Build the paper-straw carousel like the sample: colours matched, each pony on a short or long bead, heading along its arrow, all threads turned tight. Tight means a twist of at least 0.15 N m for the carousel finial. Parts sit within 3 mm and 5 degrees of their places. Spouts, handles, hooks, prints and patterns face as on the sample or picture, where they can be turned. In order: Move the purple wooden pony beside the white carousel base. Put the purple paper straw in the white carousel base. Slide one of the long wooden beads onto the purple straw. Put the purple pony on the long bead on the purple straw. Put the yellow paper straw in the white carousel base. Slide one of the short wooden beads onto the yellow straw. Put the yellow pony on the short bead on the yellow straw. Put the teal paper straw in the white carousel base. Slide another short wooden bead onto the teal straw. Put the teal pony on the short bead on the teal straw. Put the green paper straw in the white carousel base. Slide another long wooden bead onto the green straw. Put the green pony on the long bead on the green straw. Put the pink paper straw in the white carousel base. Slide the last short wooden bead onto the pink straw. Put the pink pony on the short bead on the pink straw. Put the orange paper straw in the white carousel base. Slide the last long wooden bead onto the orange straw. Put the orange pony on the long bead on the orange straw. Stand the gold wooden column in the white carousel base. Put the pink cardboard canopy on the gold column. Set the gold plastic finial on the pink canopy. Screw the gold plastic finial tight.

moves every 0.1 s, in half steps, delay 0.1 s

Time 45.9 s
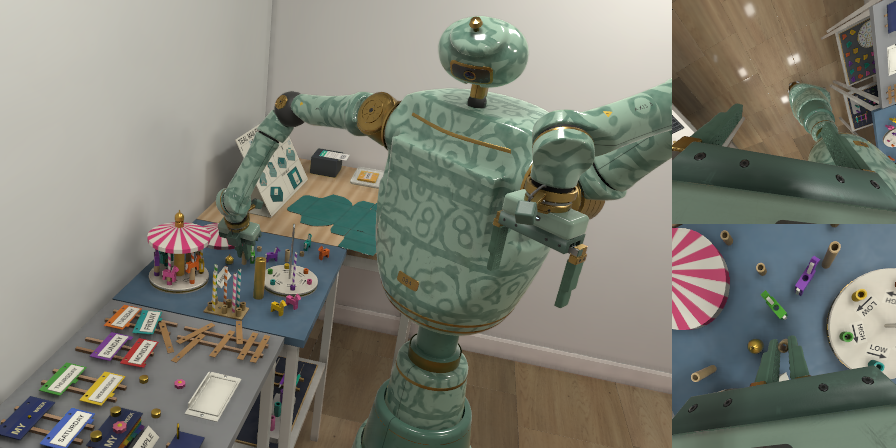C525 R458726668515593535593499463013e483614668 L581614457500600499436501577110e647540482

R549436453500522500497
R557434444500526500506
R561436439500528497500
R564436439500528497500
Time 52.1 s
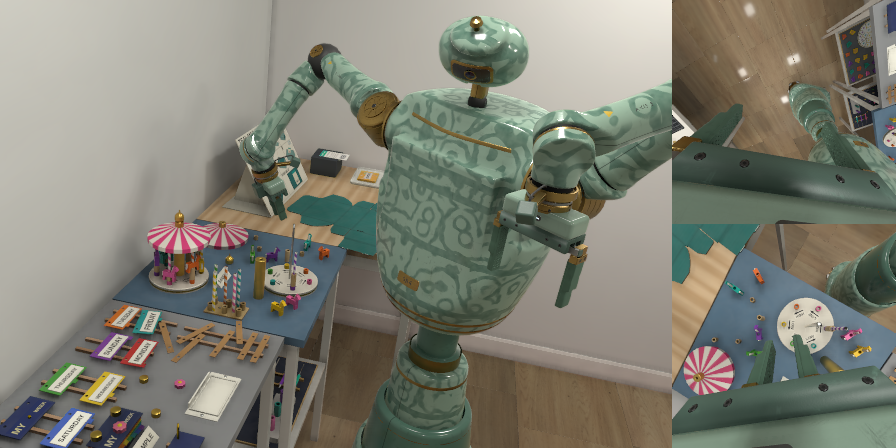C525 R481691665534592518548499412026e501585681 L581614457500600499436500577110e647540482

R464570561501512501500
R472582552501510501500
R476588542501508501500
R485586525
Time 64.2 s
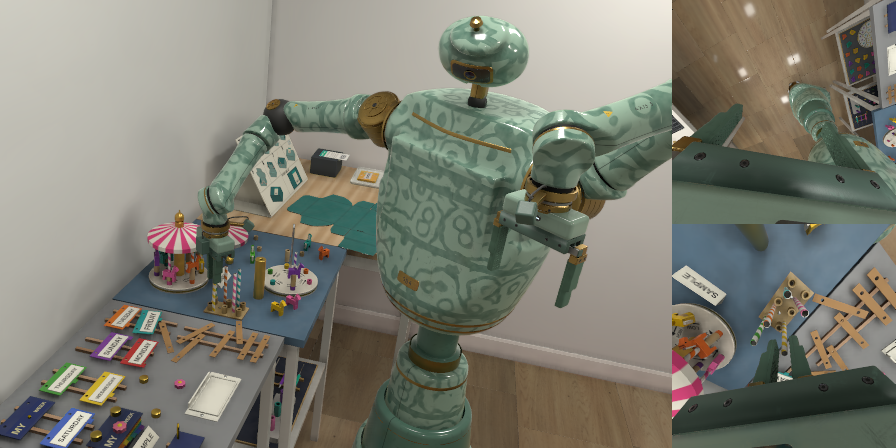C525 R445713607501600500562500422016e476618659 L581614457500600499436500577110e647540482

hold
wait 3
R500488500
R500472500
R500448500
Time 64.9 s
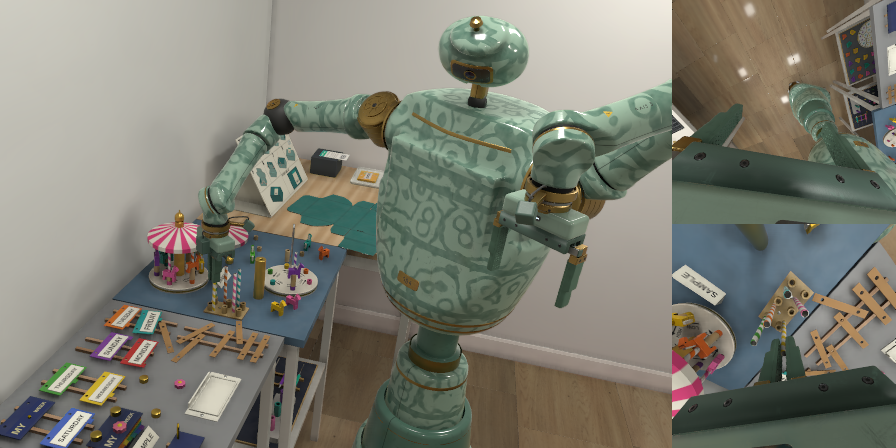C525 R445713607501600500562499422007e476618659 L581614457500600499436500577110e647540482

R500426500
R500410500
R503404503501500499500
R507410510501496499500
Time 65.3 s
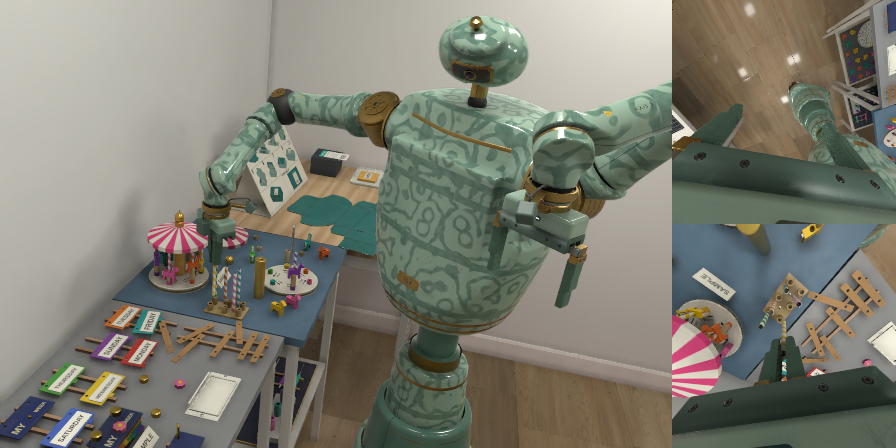C525 R445698607500600500562500422007e478611663 L581614457500600499436500577110e647540482

R515422519500492500500
R529446536500486500500
R541468555501478499500
R552488569501472499500
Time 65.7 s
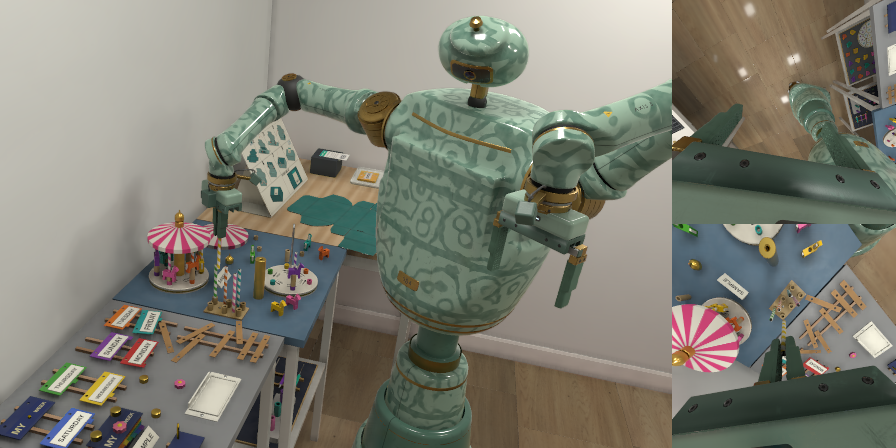C525 R448682611500600500567500425007e483603670 L581614457500600499436500577110e647540482

R559498577500470500500e564450547
R562504579500470500500
R562508579500470500500
R560512581501468499500
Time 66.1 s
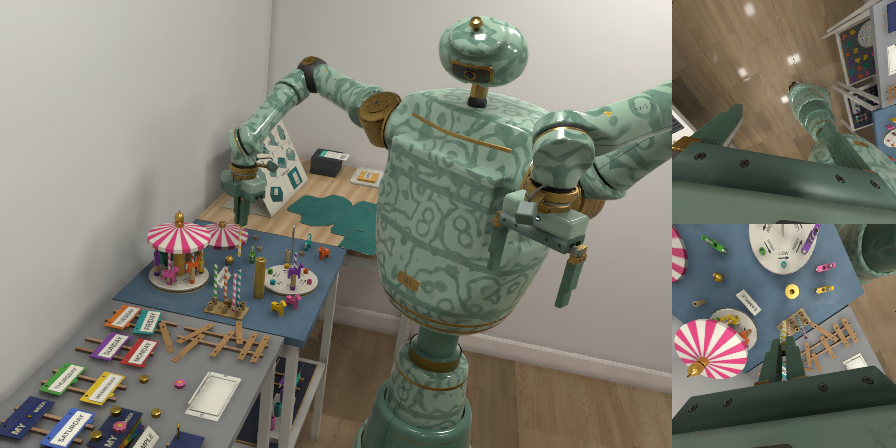C525 R460681627500600500581500441007e496592679 L581614457500600499436500577110e647540482

R559516579501468499500
R559526577501470499500e556470518
R559534577500470500500e555480517
R557544575500470500500e542488512
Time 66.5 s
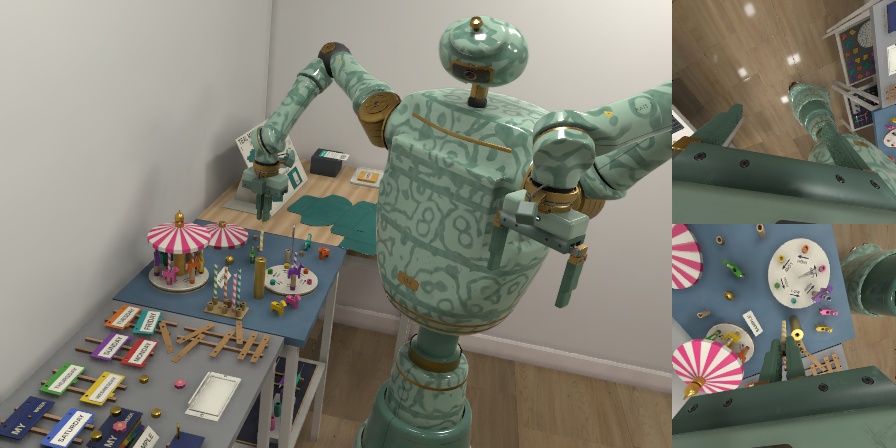C525 R473685644500600501592500461007e509583684 L581614457500600499436500577110e647540482

R556550574500472500500e529492508
R549552566500474500500e520502506
R542550556501476499500e511510506
R529544539501484499500
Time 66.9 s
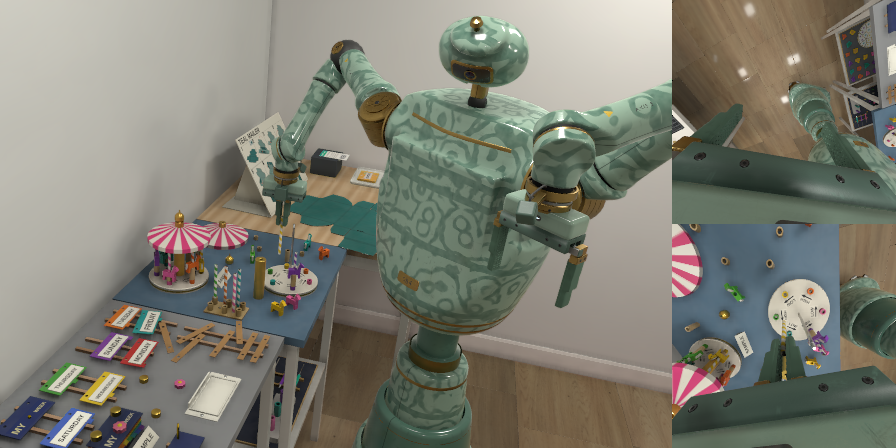C525 R484695659500600500598500480007e516582687 L581614457500600499436500577110e647540482

R516536523500492500500
R507524510
R501514501
hold
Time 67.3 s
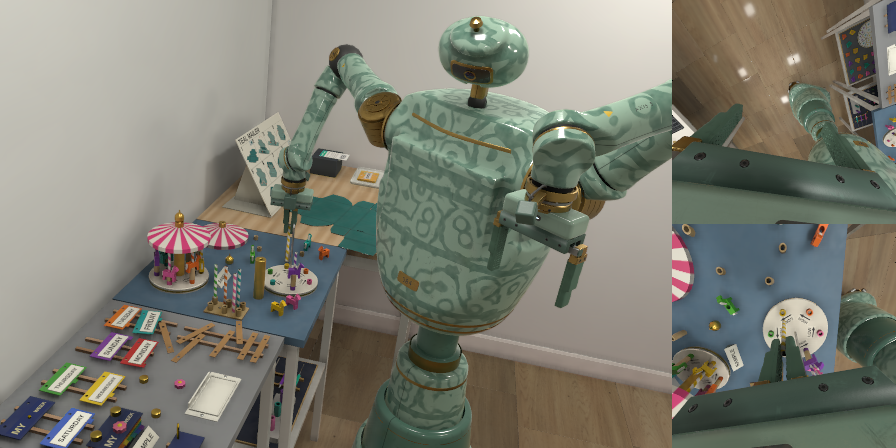C525 R488703664500600499599500488007e515585687 L581614457500600499436500577110e647540482

hold
hold
R503504511
R502506520
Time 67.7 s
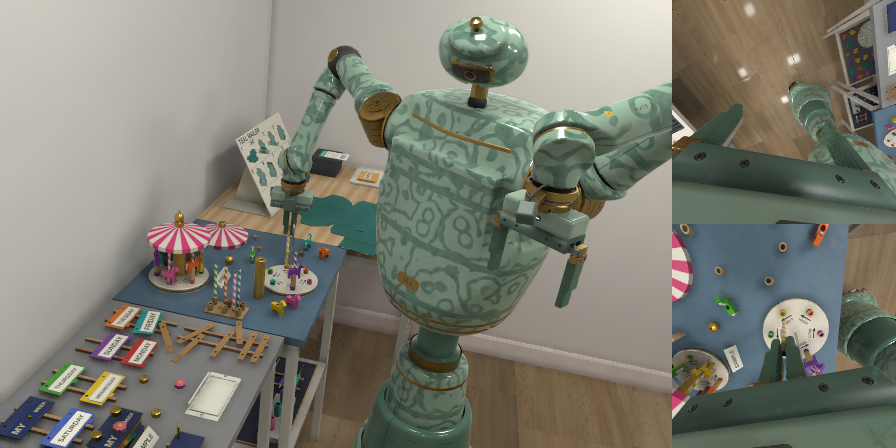C525 R488704664500600500599500488007e515585687 L581614457500600499436500577110e647540482

R502508517
R503508511
R501512504
R500514500
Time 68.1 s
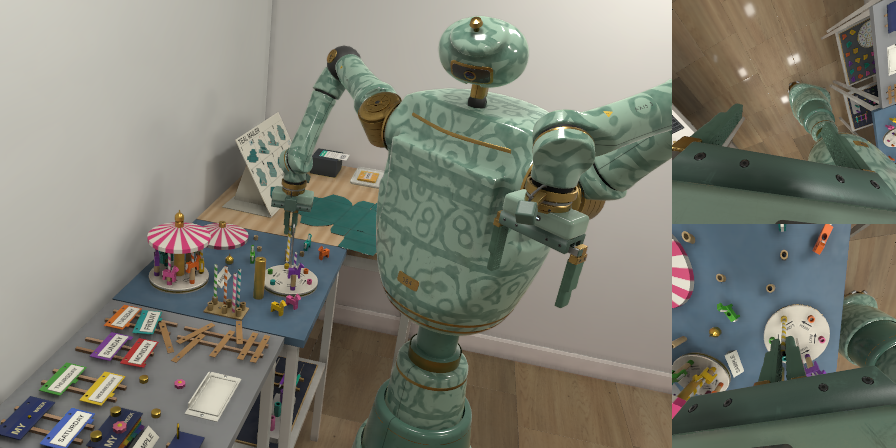C525 R489706668500600500599500488007e514586687 L581614457500600499436500577110e647540482

R500514500
R500512500
R500506500
hold
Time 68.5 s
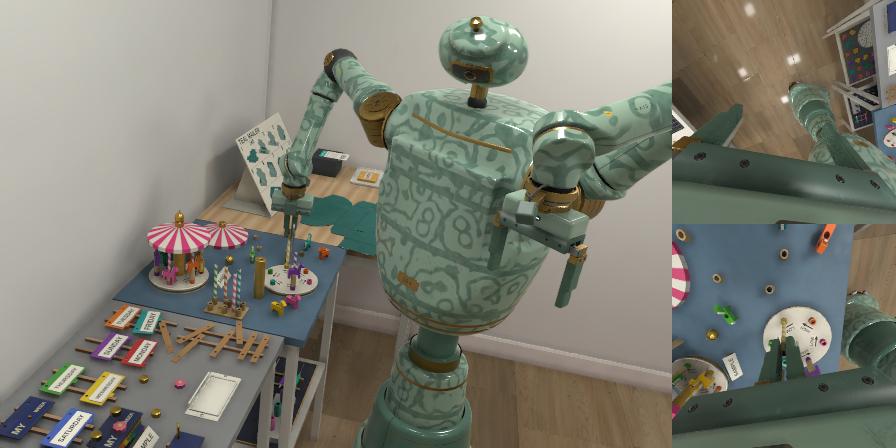C525 R489709668500600500599500488007e512588687 L581614457500600499436500577110e647540482

hold
R500506500
R500512500
R500510500
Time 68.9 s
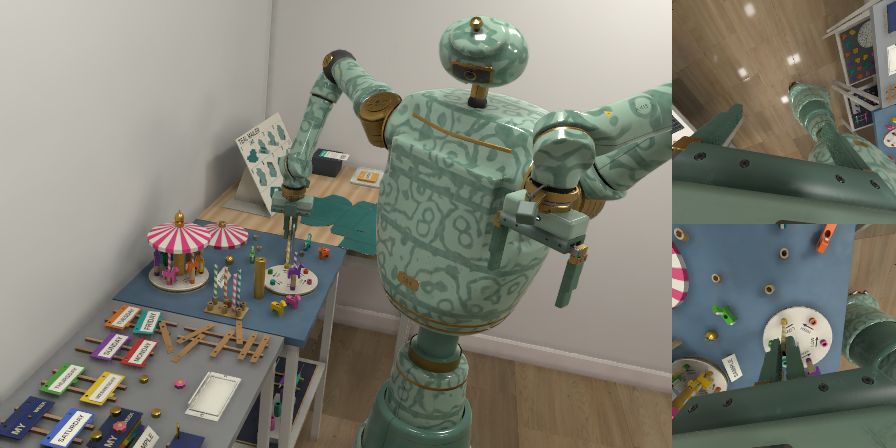C525 R489710668500600500599500488007e512588687 L581614457500600499436500577110e647540482

R500504500500500500507
R500502500
hold
hold
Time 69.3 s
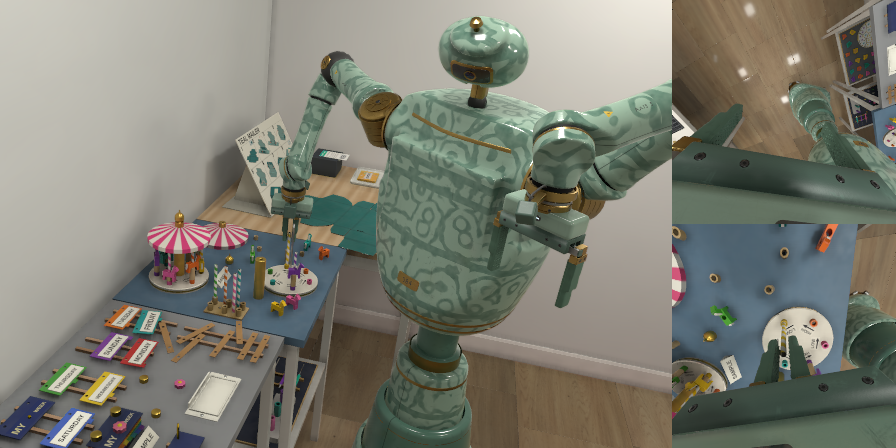C525 R489711668500600500599500488014e511589686 L581614457500600499436500577110e647540482

hold
hold
hold
hold
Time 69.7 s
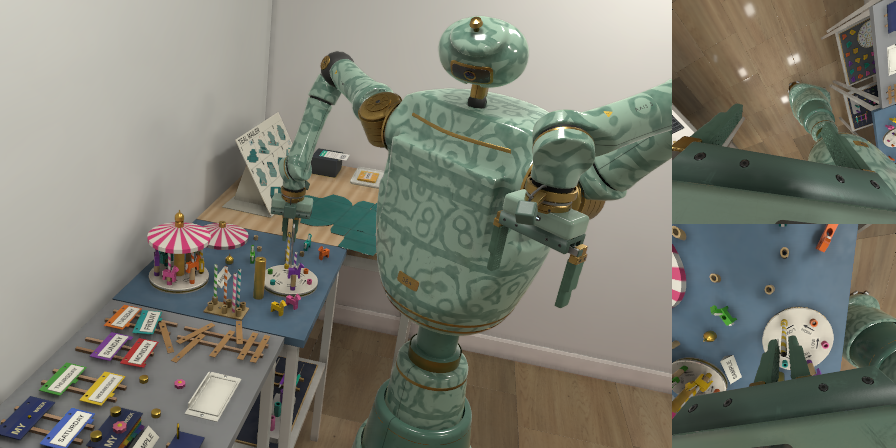C525 R489711668500600500599500488014e510589686 L581614457500600499436500577110e647540482

hold
hold
R500486500
R501474501e521484505
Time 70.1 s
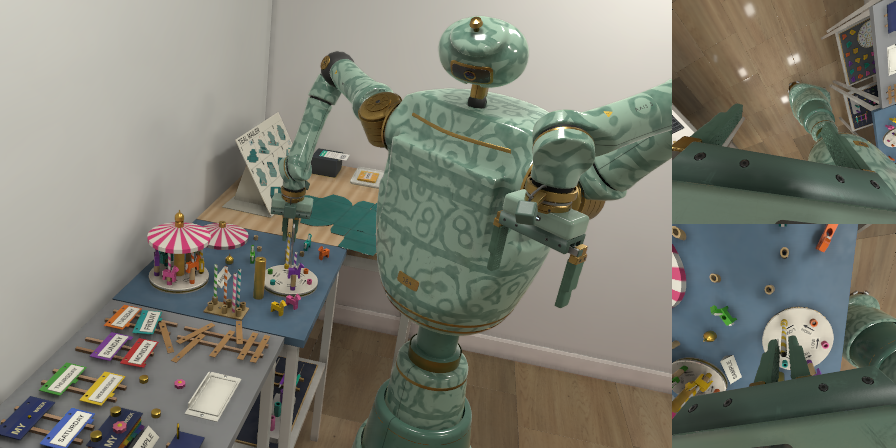C525 R489711668500600500599500488014e510589686 L581614457500600499436500577110e647540482

R501464501e527476505
R500462500500498500511e524474502
R496468501503494500500
R492476500504488499500
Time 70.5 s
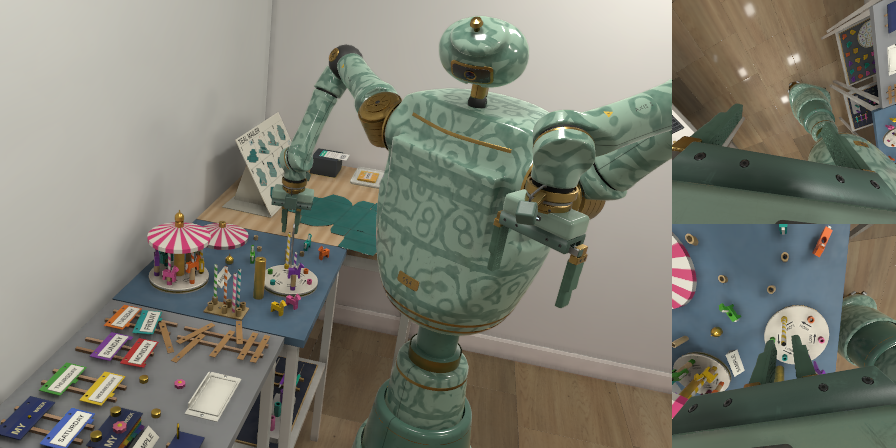C525 R489703668500600500599500489025e515585687 L581614457500600499436500577110e647540482

R487482501507480499500
R484484501508474500500
R482486501510470502500
R480486502511468500500
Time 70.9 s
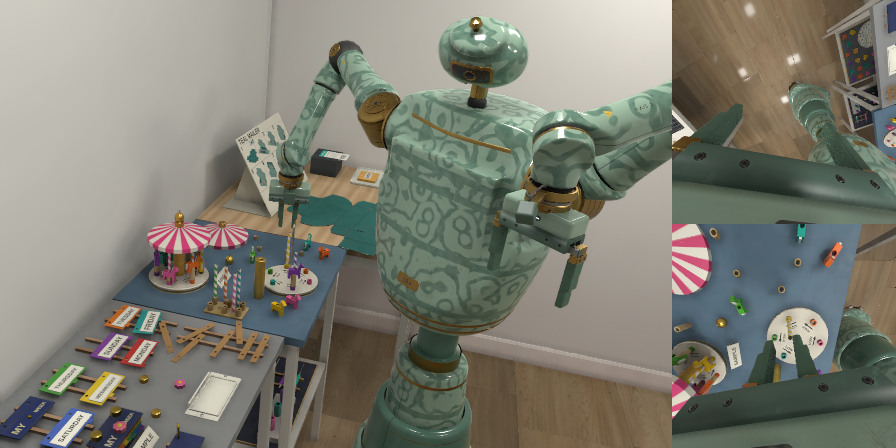C525 R486700668500600505600500505025e515582686 L581614457500600499436501577110e647540482

R477486502511468500500e497500500
R477484502511468503500
R477484502511466503500
R479484501511466503500
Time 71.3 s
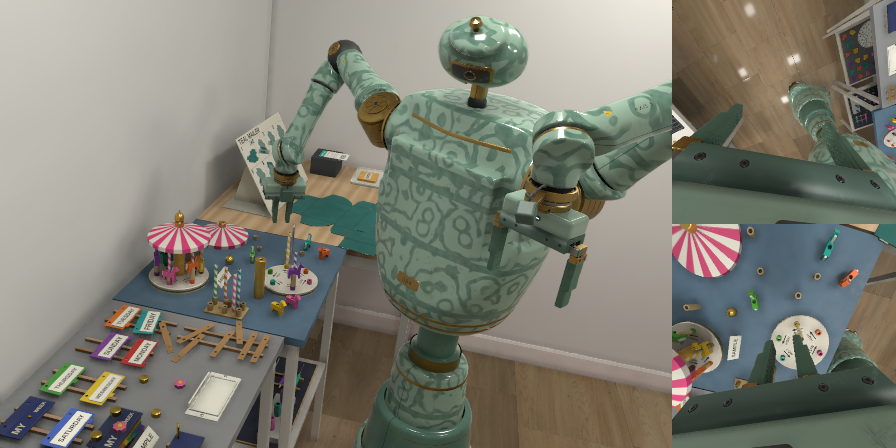C525 R481696669497599513596500528025e514581686 L581614457500600499436501577110e647540482

R477486499510468505500
R476486501510468507500
R476488501510470507500
R482492501508472506500
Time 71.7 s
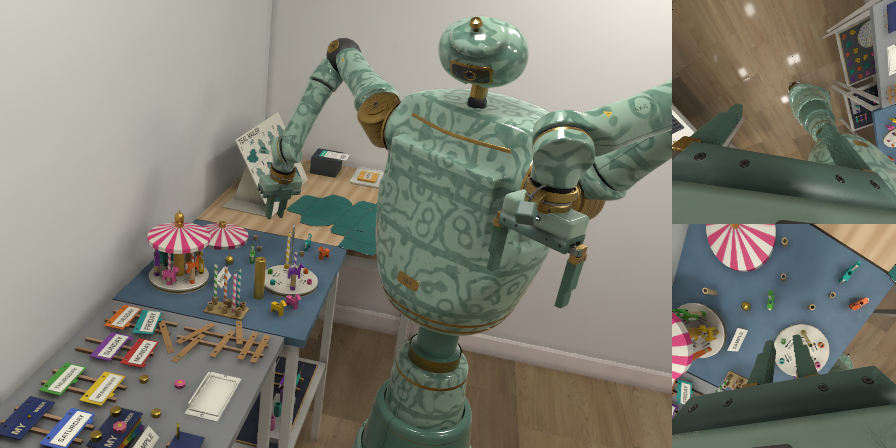C525 R476694669489598519586500551025e513580685 L581614457500600499436501577110e647540482

R486496500506478503500
R489498500504486502500
hold
hold
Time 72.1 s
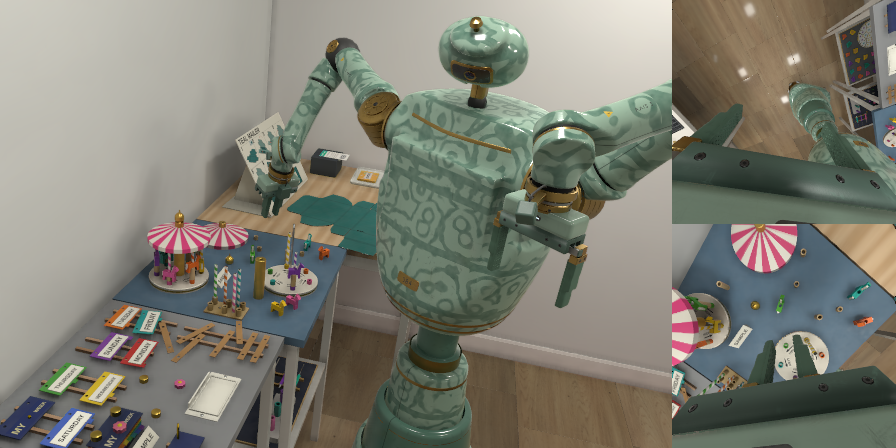C525 R473693669484597521578499562025e513580685 L581614457500600499436500577110e647540482

hold
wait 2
B499499500
B494496500
B488491501
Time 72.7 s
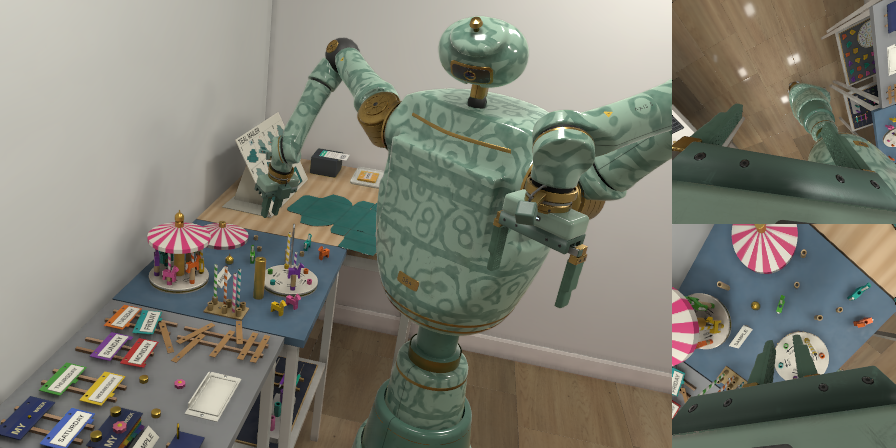C525 R473693669484597521579499562025e513580685 L581614457500600499436500577110e647540482

B482486501
B477482501
B472478501
B469475502
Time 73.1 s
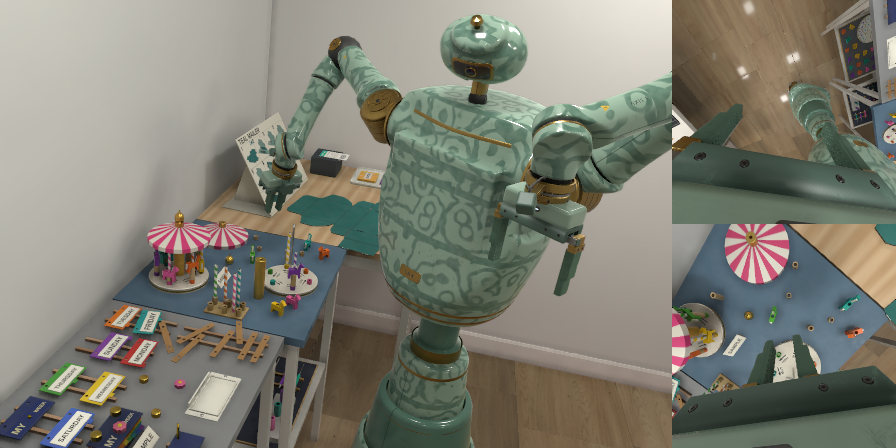C525 R475693679484597521578499562025e514580694 L584614468500600499436500577110e649540491

B467474502
B466474502
B466474501
B467475501
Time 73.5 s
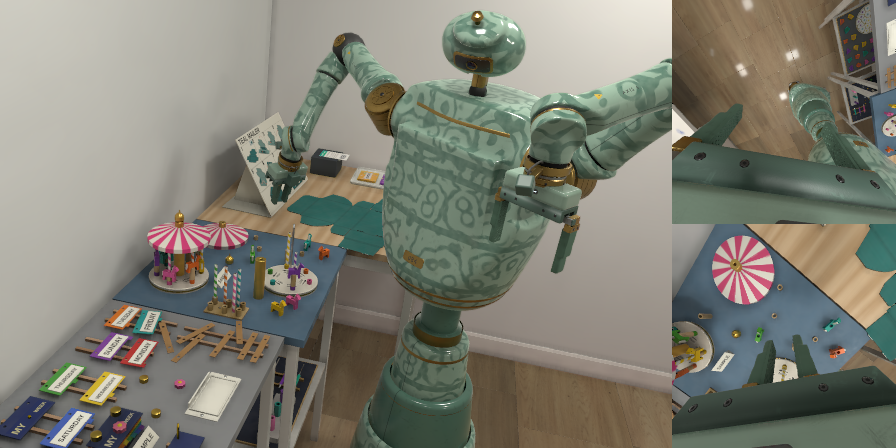C525 R479693696484597521578500562025e517580710 L588614485500600499435500576110e653540508

B470477501
B474480502
B479483501
B484488501
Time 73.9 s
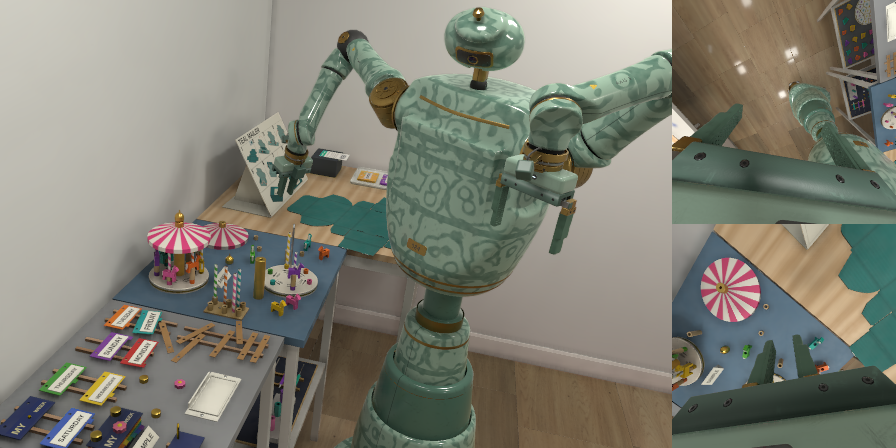C525 R481693711484597520578500563025e520580726 L592614500500600499435501576110e657540524

B491493501
hold
hold
hold
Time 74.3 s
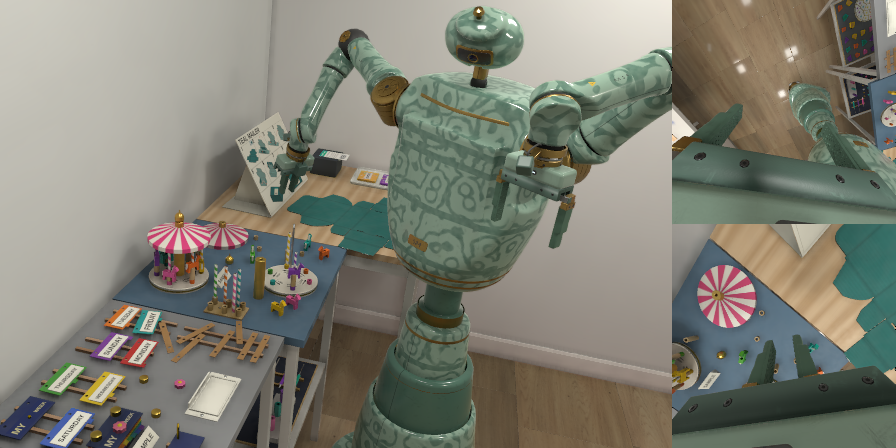C525 R482693715484597520578500563025e521580731 L593614504500600499435501576110e658540530

hold
hold
hold
hold
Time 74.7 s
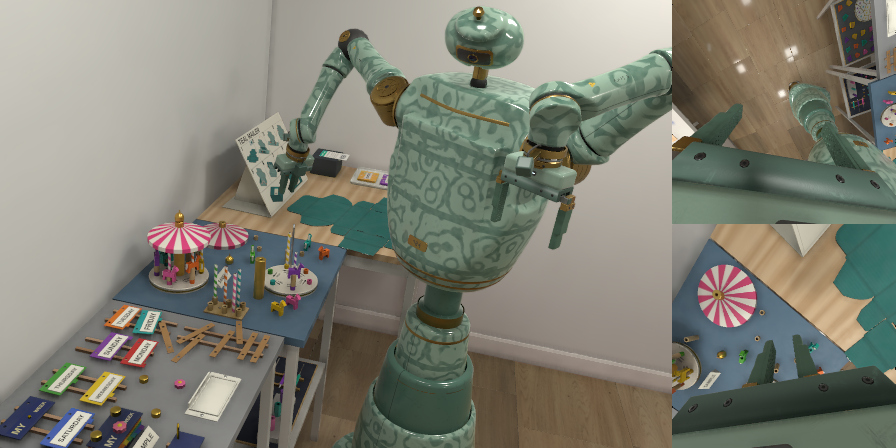C525 R482693714484597521578500563025e521580731 L593614504500600499435501576110e658540530

R497500500501496501500
R491504503503488503500
R486512502506480506500
R482520504507474507500
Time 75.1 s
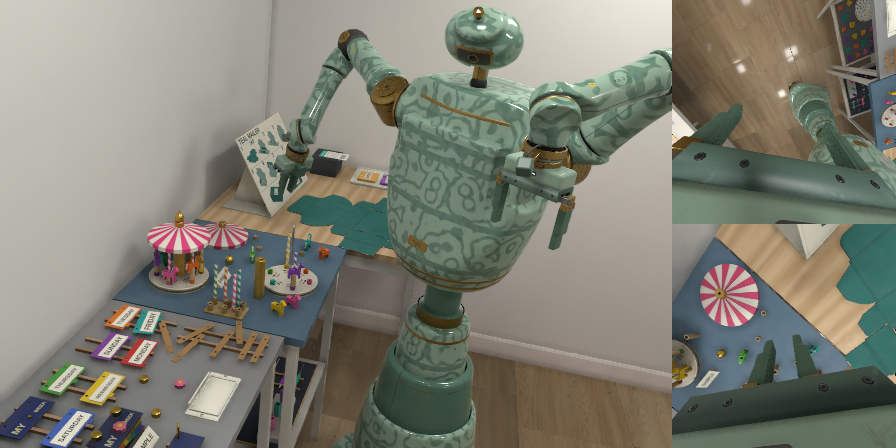C525 R481694715481596521574500567025e521580731 L593614504500600499435500576110e658540530

R479528504507470507500
R476536504508466509500
R476542504507466510500
R476544504507466510500
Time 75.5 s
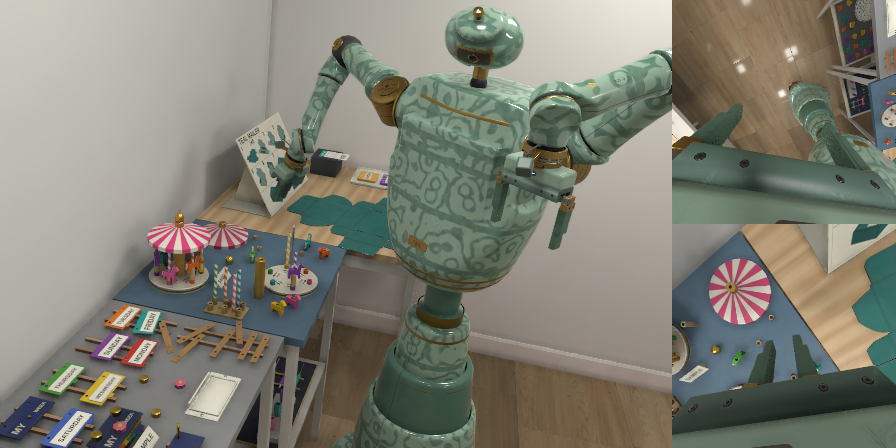C525 R476700715471593521557500582025e517585731 L593614504500600499435500576110e658540530

R476544504505466511500
R474546502505466511500
R476546501505466511500
R477544499504466513500
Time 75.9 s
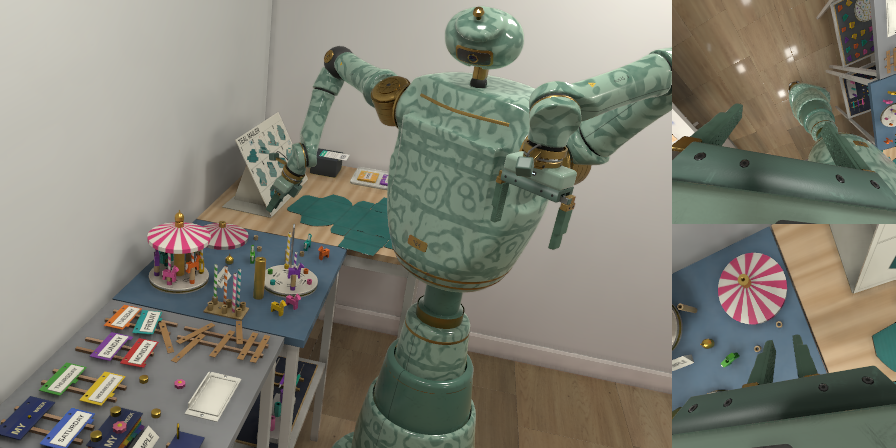C525 R471710716459590515535500594025e512593730 L593614504500600499435500576110e658540530

R479542501503470511500e468536484
R482542501503474509500e458530476
R489536500501482504500e460526475
R494530500500488503500
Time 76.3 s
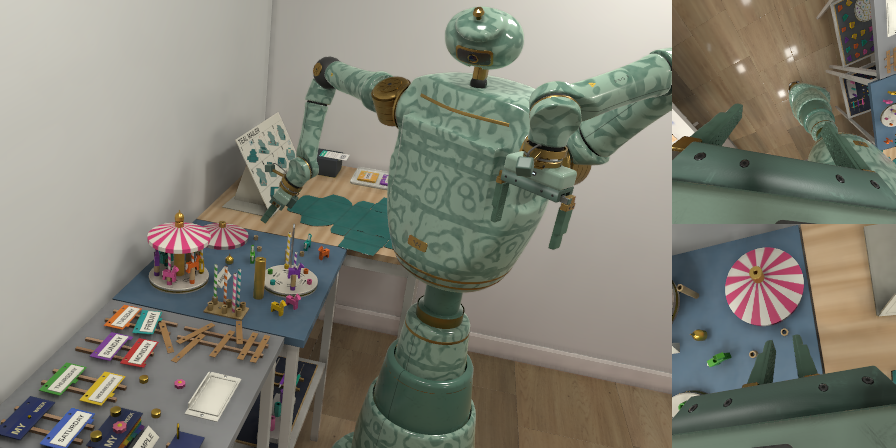C525 R466720716450587508515500599025e505601726 L593614504500600499435500576110e658540530

R499518499
R499510499
R501504501
hold
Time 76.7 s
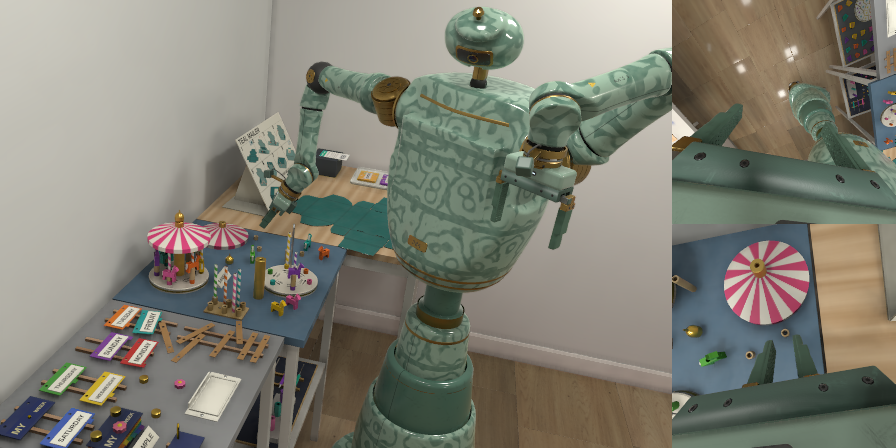C525 R466723716449586506511500599025e501604723 L593614504500600499435500576110e658540530

hold
hold
R484514501
R469528502501500501500
R469540502
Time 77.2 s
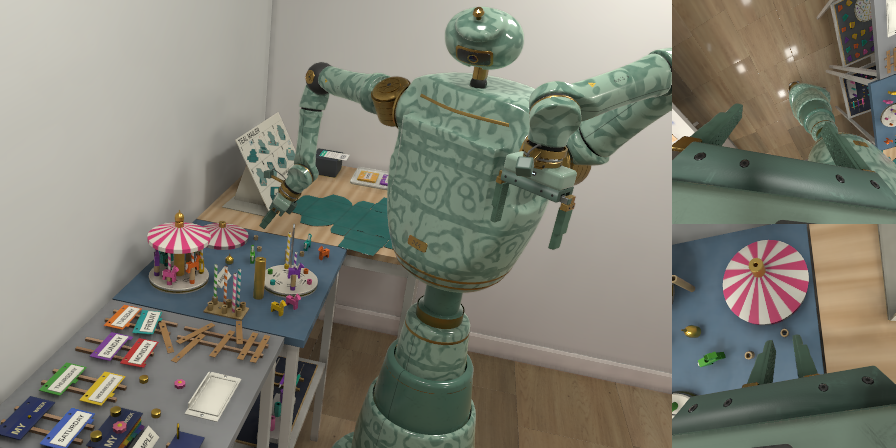C525 R465724716449586506512500599025e499605722 L593614504500600499435500576110e658540530

R479542501e470540465
R489538503e482538475
R498530504500500500500
R500520500
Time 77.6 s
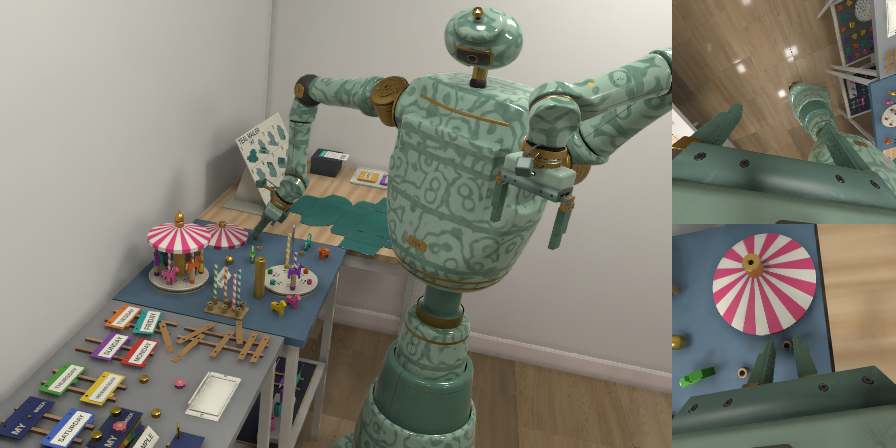C525 R460733716449586506511500599025e493613715 L593614504500600499435500576110e658540530

R501510499
R500504500
hold
hold
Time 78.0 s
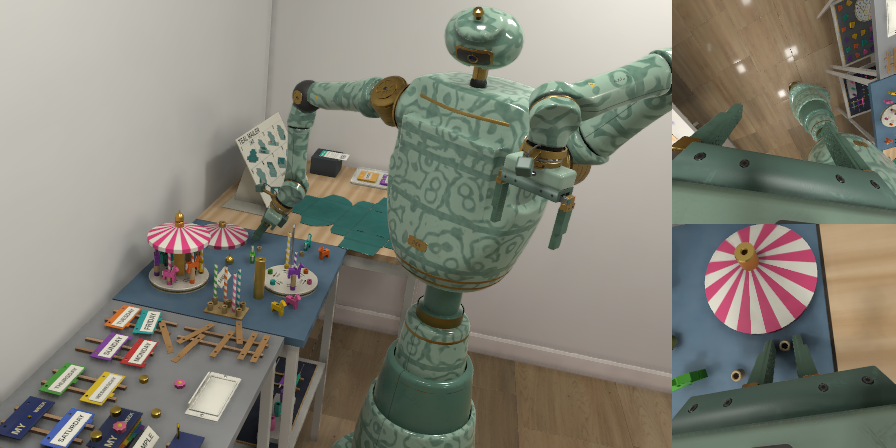C525 R460736717449586506511500599025e492616713 L593614504500600499435500576110e658540530

R500498500500500500496
hold
R500500500500500500496
hold
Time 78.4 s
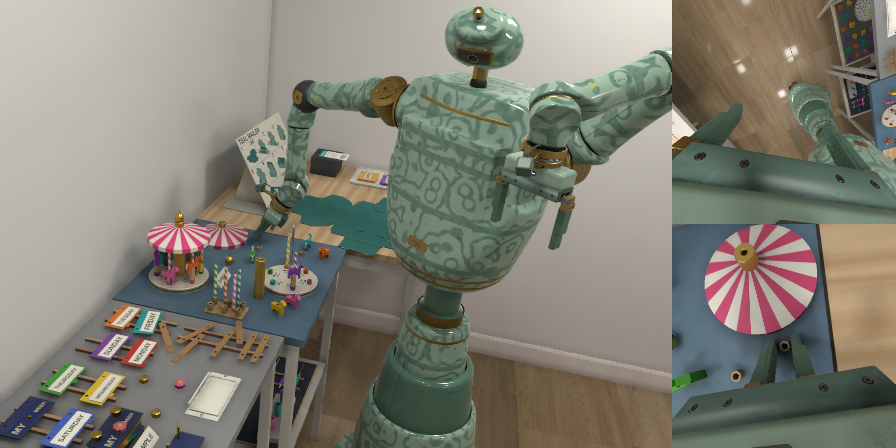C525 R460736717449586506511500599018e492616713 L593614504500600499435500576110e658540530

R501500499500500500496
R501498499
R500498500500500500496
hold
